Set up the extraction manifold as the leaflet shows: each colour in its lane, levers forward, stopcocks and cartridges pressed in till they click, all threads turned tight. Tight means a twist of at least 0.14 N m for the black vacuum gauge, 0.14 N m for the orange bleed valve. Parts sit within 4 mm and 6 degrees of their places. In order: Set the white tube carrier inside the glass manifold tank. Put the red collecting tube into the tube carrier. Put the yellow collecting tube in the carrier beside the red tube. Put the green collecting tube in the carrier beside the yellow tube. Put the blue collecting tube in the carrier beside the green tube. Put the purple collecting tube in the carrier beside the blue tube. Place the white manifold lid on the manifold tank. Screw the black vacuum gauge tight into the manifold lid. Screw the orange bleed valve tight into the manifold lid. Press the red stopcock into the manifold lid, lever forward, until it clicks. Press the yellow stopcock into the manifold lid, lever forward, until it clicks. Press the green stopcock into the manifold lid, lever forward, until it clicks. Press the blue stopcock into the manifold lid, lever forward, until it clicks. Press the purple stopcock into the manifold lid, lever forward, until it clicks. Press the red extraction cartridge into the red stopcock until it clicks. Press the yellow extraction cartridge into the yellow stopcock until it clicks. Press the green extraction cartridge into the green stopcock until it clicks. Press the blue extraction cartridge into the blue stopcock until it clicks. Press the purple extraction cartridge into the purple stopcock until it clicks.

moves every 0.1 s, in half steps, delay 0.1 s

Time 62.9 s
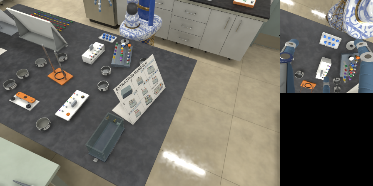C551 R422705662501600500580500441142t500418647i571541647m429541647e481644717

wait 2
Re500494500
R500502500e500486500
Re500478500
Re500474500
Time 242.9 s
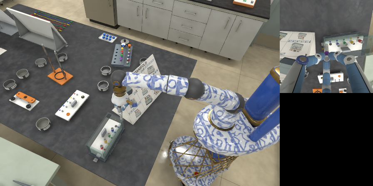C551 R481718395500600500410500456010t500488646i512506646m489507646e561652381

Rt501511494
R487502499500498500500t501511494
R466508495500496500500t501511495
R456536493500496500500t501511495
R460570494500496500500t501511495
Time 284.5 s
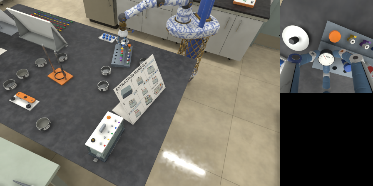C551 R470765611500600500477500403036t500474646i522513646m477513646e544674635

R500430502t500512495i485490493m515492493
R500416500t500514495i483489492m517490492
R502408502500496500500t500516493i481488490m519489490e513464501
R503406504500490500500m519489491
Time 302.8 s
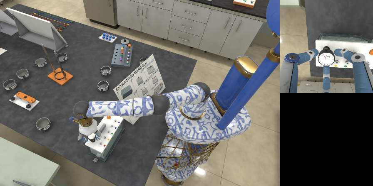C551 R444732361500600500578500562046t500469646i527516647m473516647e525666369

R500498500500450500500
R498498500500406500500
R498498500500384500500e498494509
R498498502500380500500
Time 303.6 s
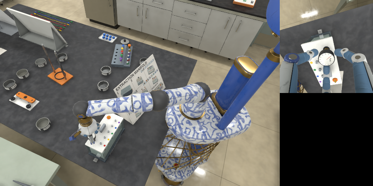C551 R444732361500600500445500584047t500468646i527516647m473516647e524662373

R500498502500380500500
R502500500502380500500
R500500502502380500500
R500500500500380500500
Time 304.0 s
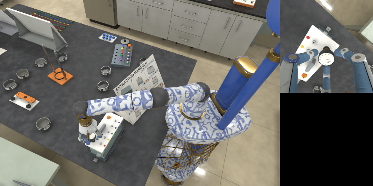C551 R444732361500600500400500509047t500468646i527516647m473516647e524661375

R500498500500380500500
R500498502500382500500e498494509
R500498500500382500500
R500500500502380500500
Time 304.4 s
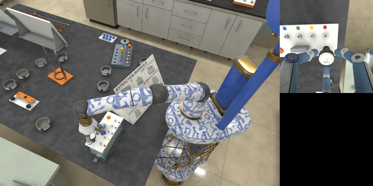C551 R444732361500600500430500428047t500468646i527516647m473516647e523659378

R500500500502380500500
R502500500502380500500
R502500500500380500500
R500498500500380500500
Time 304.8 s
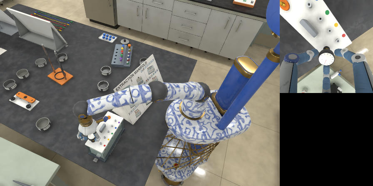C551 R444732361500600500513500401047t500468646i527516647m473516647e522657381

R500498502502380500500
R500500500502388500500e500496508
R500500500500430500500
hold
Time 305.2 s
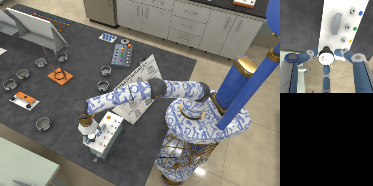C551 R444732361500600500577500436047t500468646i527516647m473516647e522656383

hold
R500500500500500500500
hold
hold
R500500500500504500500t500502500i497498500m502499500
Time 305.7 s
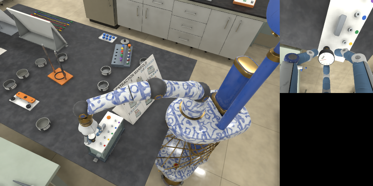C551 R444732361500600500578500437047t500468646i527516647m473516647e521656384

Rt500504500i495497500m504497500
R500500500500504500500
R500500500500514500500t500504501i496498500m504497500
R500500500500552500500t500504500i499500499
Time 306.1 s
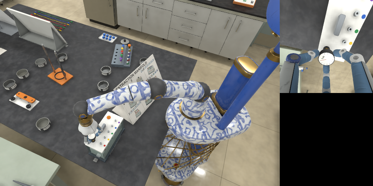C551 R444732361500600500574500432039t500472647i524514647m476514647e521657383

R500500500500594500500t500505498i491495496m508496497
R500500500498616500500t500510495i483491492m515491492
R500500500498620500500t500514494i479488490m520488490
R500498500500618500500t500514494i479489490m519488490
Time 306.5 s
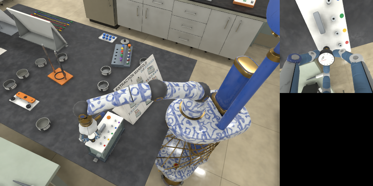C551 R444732361500600500505500400036t500474646i523512646m478513646e522657381

R500498500500618500500t500514494i479490490e506510480
R500498500498620500500
R502498500498620500500
R500498500500618500500
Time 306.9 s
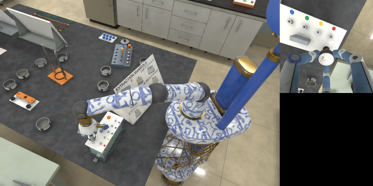C551 R444732361500600500425500433035t500474646i522512646m478513646e523659377

R500498500500620500500
R500498500498620500500
R502498500498618500500
R500498500500618500500e505512483
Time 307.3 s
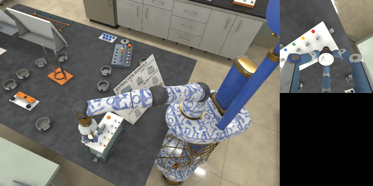C551 R444732361500600500401500516035t500474646i522512646m478513646e524660375

R500498500500620500500
R500498500500620500500
R502498500498620500500
R500498500500618502500
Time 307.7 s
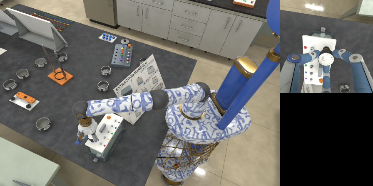C551 R444732361501600500451501587035t500474646i522512646m477513646e524663372

R502498500500618500500
R500498500498620500500e503512487
R500498500498620500500
R502498498500618500500
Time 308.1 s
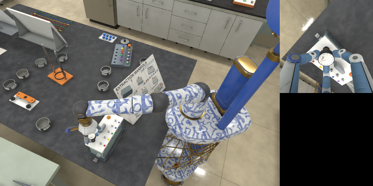C551 R444732361500600499536500593035t500474646i522512646m478513646e525665370

R500498500500612500500t500511496i484493493m515491493
R500498500500574500500t500504499i494497498m505497498
R500498500500532500500t500499500i501500500m499500500
R500498498500506500500t500499500i501500500m499500500
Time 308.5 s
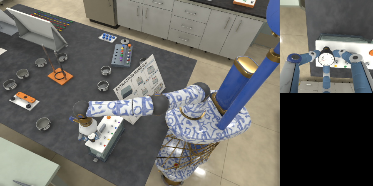C551 R444732361500600500580500560038t500473646i523513647m477514646e525666369

R500500500500486500500t500498500i501501500m499500500
R500500500500444500500t500498500i501501500m498501500
R500500500500404500500t500498500
R500500500500384502500t500499500e500494502
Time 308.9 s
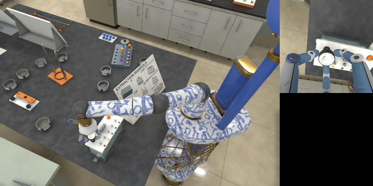C551 R444732361500600500552500585043t500471646i525515647m475515646e524665370

R500500502500380502500
R502498500502380500500t500499500i502501500m499501500
R500498502502380500500
R500500500500380500500t500499500m499500500
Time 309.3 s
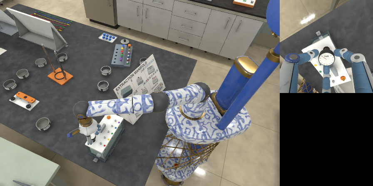C551 R444732361500600500466500594045t500470646i526515647m474516646e524663372

R500500500500380500500m499500500
R500498502500380500500
R500500500502380500500t500499501e497494507
R500498500502380500500
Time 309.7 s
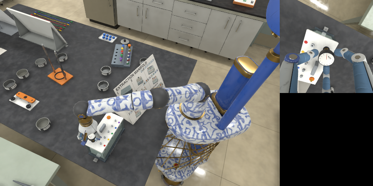C551 R444732361500600500405500532046t500469646i527515647m473516647e524661374

R502500500502380500500
R500498502500380500500
R500500500500380500500
R500500500502380500500e496498511
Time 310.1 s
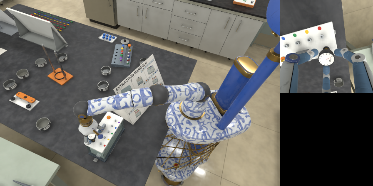C551 R444732361500600500416500446047t500468647i527515647m473516647e523659377

R500498500502380500500
R500498500502380500500
R500500502502380500500
R500500500502380500500
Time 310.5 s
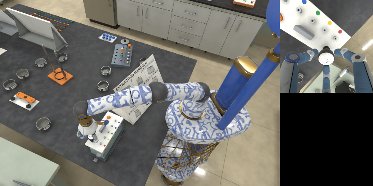C551 R444732361500600500490500400047t500468647i527515647m473516647e523658380

R500498500500380500500e498494511
R500498500500382500500
R502500500502390500500
R500500502502430500500
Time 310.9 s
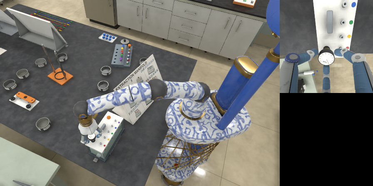C551 R444732361500600500570500428047t500468647i527515647m473516647e522657383

R500500500500474500500
hold
hold
R500500502500504500500t500504500i497499500m502499500
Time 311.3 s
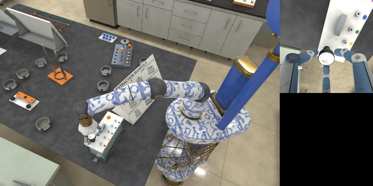C551 R444732361500600500578500437047t500468647i527515647m473516647e522657384

Rt500506500i495497500m504498500
R500498500500504500500t500506500m504498500
R500498500500512500500i496498500m504498500
R500500500500552500500t500504498i495497498m503498499
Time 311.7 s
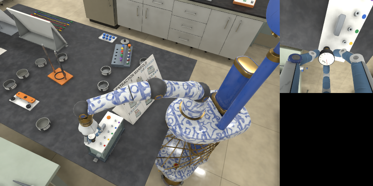C551 R444732361500600500574500433039t500473647i524514647m476514647e522657383

R500500500500596500500t500509496i488494495m509494496
R502500500498616500500t500513495i483491492m515490493
R500500500498618500500t500514494i482490491m516490492
R500498500498618500500t500516493i480489490m518489491
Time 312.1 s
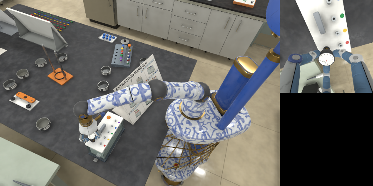C551 R444732361500600500505500400036t500475646i523513646m477513646e522657381

R500498498500620500500e504510479
R500498498500620500500i480489490
R500498498498620500500m518488491
R500498500498618500500
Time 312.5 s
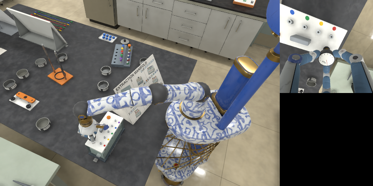C551 R444732361500600500425500434036t500475646i522513646m477513646e523659377

R500498500498618500500
R500498500498620500500
R500498500498620500500e505512483
R500498500500620500500
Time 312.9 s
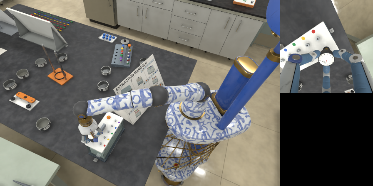C551 R444732361500600500401500516036t500475646i522513646m477513646e524661375

R500498500500618500500
R500498500498618500500
R500498500500620500500
R500498500500620500500
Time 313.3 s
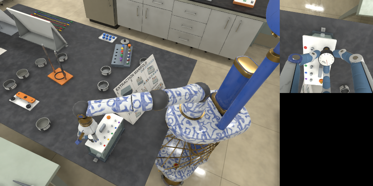C551 R444732361501600500450501587036t500475646i522513646m477513646e524663372

R500498500500618502500
R502498500500618502500e507510482
R500498500500620500500
R500498500498620500500
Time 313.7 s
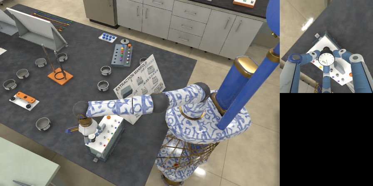C551 R444732361500600500536500593036t500475646i522513646m477513646e524666370

R500500502498612500500t500512496i485491493m514491494
R502498500500574500500t500504499i495497498m505497498
R500498500502532500500t500499500i500501500m499500500
R500498500500504500500i501501500m499501500
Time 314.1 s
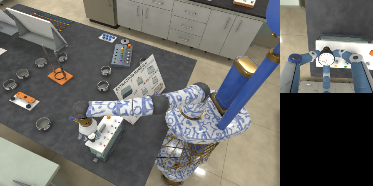C551 R443732361500600500580500560038t500474647i524514647m477514646e525666369

R500500500500486500500t500499500i501501500m498501500
R502500500500446500500t500498500i501501500m498501500
R502500500500404500500t500497500i502501500m498501500
R500498502500384502500e500492502
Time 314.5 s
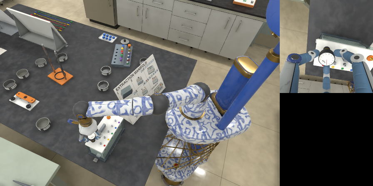C551 R444732361500600500552500585043t500471647i525515647m474515646e525665370

R498498502500380502500
R500500500502380500500t500499500
R500500500502380500500t500499500i501500500m499500500
R500500500500380500500t500499500
